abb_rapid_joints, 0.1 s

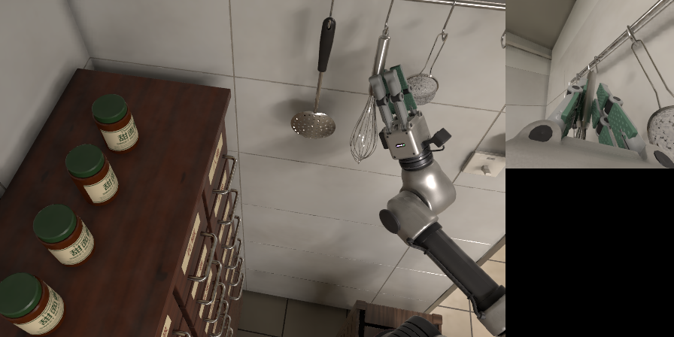R joints 44 -30 120 2 -43 -156, 476 -394 1648, 50 -52 69, -43 -85 -32, 19. Camera 604 247 2248, 11 -55 -83, -98 -19 -1
MoveAbsJ [44.4,-30.3,119.6,1.6,-43.4,-155.6], vmax, fine, tool0;
g_MoveTo 19.1;

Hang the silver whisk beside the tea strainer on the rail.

MoveAbsJ [43.9,-26.5,120.7,3.0,-54.3,-161.8], vmax, fine, tool0;
g_MoveTo 9.8;
